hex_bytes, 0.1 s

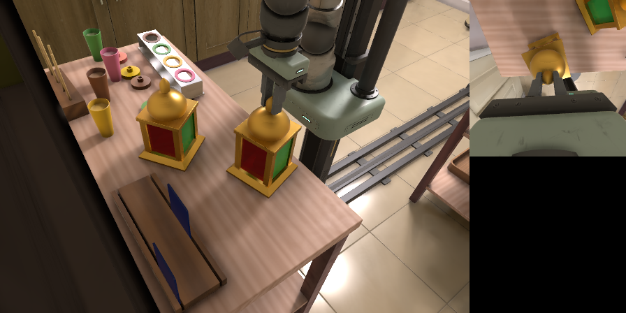R 87 434 553, 0 100 0, -59 0 81, 21. Camera 632, 2 73 68, 100 -3 0

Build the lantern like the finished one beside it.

8027FE82D800800800FFE
